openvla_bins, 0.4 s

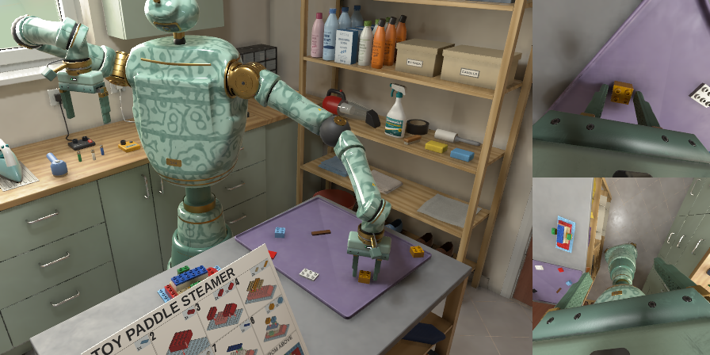R -483 -167 1206, 1 89 46, -94 -15 31, 110. L 279 271 1252, 0 89 45, -96 -13 24, 46. Base. Camera 838, -1 -89 -45

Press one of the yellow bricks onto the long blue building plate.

128 128 128 128 128 128 255 127 130 129 128 128 128 106 128 128 128
